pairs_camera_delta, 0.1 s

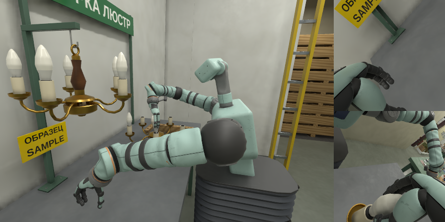R -58 73 894, -2 97 25, 15 25 -96, 31, tips 13 17 105, 20 61 106, 5 61 105. L -238 291 528, -2 97 24, 97 8 -25, 45, tips 12 -10 104, 20 -68 105, 6 -68 105. Base. Camera 498, 2 -97 -24

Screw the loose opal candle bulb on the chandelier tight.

R: position x=+1 y=-1 z=+0 rotation rx=-0.5 ry=+22.8 rz=+5.5 grip=-18 thumb thumb_x=+2 thumb_y=+19 thumb_z=-5 index index_x=-1 index_y=-9 index_z=-2 middle middle_x=+0 middle_y=-8 middle_z=-3 | L: position x=+0 y=-1 z=+0 grip=+1 thumb thumb_x=+0 thumb_y=-1 thumb_z=+0 index index_x=+0 index_y=+0 index_z=+0 middle middle_x=+0 middle_y=+0 middle_z=+0 | base forward=+0 left=+0 turn_left=+0.0
